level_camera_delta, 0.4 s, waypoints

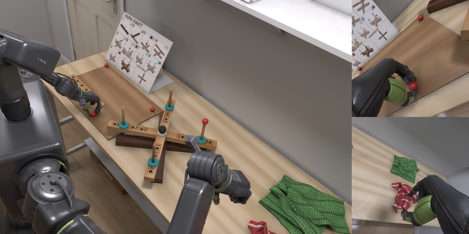R 200 703 458, -1 100 0, 91 1 42, 22, tips 15 21 124, 15 73 125, 7 44 74, -9 40 66, -21 39 59. L -303 995 1073, -1 100 1, -73 0 -69, 18, tips 14 -29 124, 24 -62 126, 6 -62 125, -9 -40 62, -21 -39 56. Base. Camera 1023, 6 67 74, 100 -9 0

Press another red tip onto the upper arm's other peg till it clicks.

R501501499500500500499t501500500i500500500m500500500r500500500l500500499 L500496500500500500485t503489497i499507498m500503499r499500496l500500497 B500500500
